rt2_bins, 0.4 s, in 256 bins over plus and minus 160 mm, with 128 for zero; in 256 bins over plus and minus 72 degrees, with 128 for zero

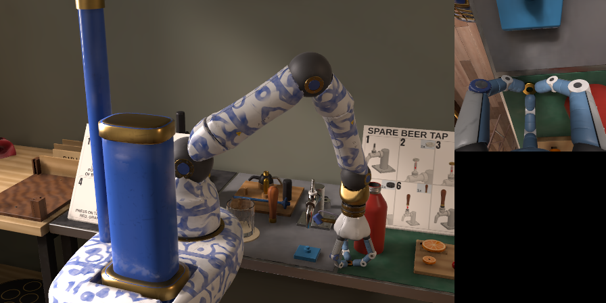R 273 -350 -1, 0 0 -100, 84 -54 0, 18, tips 0 -18 132, 14 9 132, -14 8 132. Base. Camera -1066 -548 786, 87 35 -34, 37 -93 -1

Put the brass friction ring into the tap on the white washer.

0 128 128 140 128 128 128 250 128 128 128 128 128 128 128 128 128 128 128 128
